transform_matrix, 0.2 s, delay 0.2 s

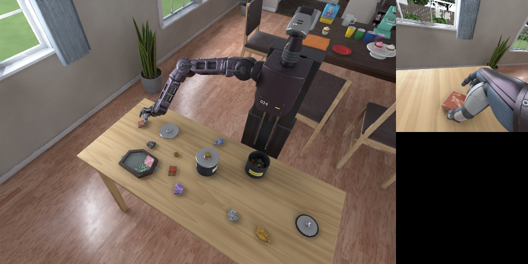R 300 -670 45, 43 -29 -85, -56 -83 0, 40, tips 12 3 105, 13 75 106, 5 36 62, -8 34 55, -18 33 50. Base. Camera 937 104 1049, -56 -33 -76, -53 85 2
matrix: 0.709 -0.556 0.434 0.300 -0.474 -0.831 -0.292 -0.670 0.523 0.002 -0.852 0.045; gripper: 0.040; thumb: 0.012 0.003 0.105; index: 0.013 0.075 0.106; middle: 0.005 0.036 0.062; ring: -0.008 0.034 0.055; little: -0.018 0.033 0.050
base: 0.000 0.000 0.000

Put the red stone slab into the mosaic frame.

matrix: 0.705 -0.564 0.431 0.299 -0.480 -0.826 -0.296 -0.670 0.523 0.001 -0.853 0.020; gripper: 0.031; thumb: 0.012 0.008 0.105; index: 0.013 0.071 0.106; little: -0.017 0.032 0.050
